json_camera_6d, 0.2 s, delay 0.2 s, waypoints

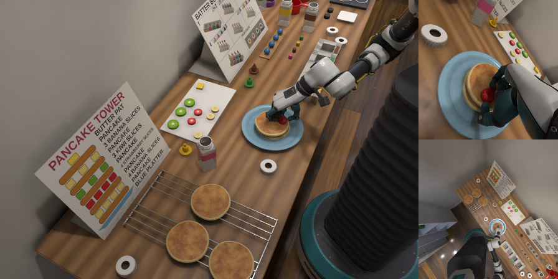R 251 -64 1150, 4 63 77, -100 7 0, 21, tips 17 21 107, 17 72 108, 6 43 74, -10 40 66, -21 39 59. Base. Camera 1760, -4 -63 -77
{"arm": {"position": [0.251, -0.064, 1.150], "rotation": [0.053, 0.772, -0.634, -0.998, 0.068, -0.001], "gripper": 0.021, "thumb": [0.017, 0.021, 0.107], "index": [0.017, 0.072, 0.108], "middle": [0.006, 0.043, 0.074], "ring": [-0.010, 0.040, 0.066], "little": [-0.021, 0.039, 0.059]}, "base": [0.000, 0.000, 0.000]}

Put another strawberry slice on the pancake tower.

{"arm": {"position": [0.248, -0.066, 1.147], "rotation": [0.053, 0.772, -0.633, -0.998, 0.068, -0.001], "gripper": 0.024, "thumb": [0.016, 0.019, 0.108], "index": [0.016, 0.075, 0.107], "middle": [0.006, 0.043, 0.075], "ring": [-0.010, 0.040, 0.066], "little": [-0.021, 0.039, 0.059]}, "base": [0.000, 0.000, 0.000]}
